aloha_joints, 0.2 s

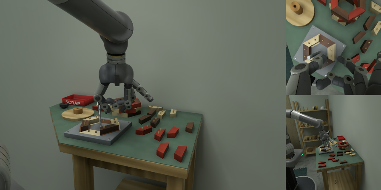R joints 21 -2 26 116 -4 65 23, 512 90 94, 18 19 -96, 73 -68 0, 32, tips 0 -33 176, 30 126 155, 0 23 178, -30 -25 119. Torso joints 588. Camera -18 -446 336, 76 60 -25, 62 -78 1
[0.366, -0.038, 0.446, 2.016, -0.071, 1.135, 0.408, 0.21, 0.000, -0.033, 0.176, 0.030, 0.126, 0.155, 0.000, 0.023, 0.178, -0.030, -0.025, 0.119, 0.588]

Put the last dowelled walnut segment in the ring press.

[0.383, -0.003, 0.427, 1.920, -0.095, 1.171, 0.480, 0.21, 0.000, -0.033, 0.176, 0.030, 0.127, 0.156, 0.000, 0.022, 0.178, -0.030, -0.025, 0.119, 0.588]
